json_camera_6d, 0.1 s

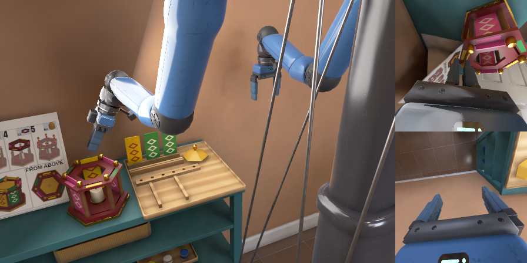R 268 -148 1241, 5 89 44, -91 23 -36, 94. L -338 46 1008, -42 88 22, 39 40 -83, 14. Base. Camera 1450, -5 -89 -44
{"right": {"position": [0.268, -0.148, 1.241], "rotation": [0.422, 0.383, -0.822, -0.905, 0.230, -0.358], "gripper": 0.094}, "left": {"position": [-0.338, 0.046, 1.008], "rotation": [0.820, 0.267, 0.506, 0.386, 0.395, -0.834], "gripper": 0.014}, "base": [0.000, 0.000, 0.000]}

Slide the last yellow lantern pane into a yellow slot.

{"right": {"position": [0.269, -0.148, 1.242], "rotation": [0.422, 0.383, -0.822, -0.905, 0.229, -0.358], "gripper": 0.094}, "left": {"position": [-0.311, 0.024, 1.042], "rotation": [0.810, 0.288, 0.511, 0.382, 0.403, -0.832], "gripper": 0.030}, "base": [0.000, 0.000, 0.000]}
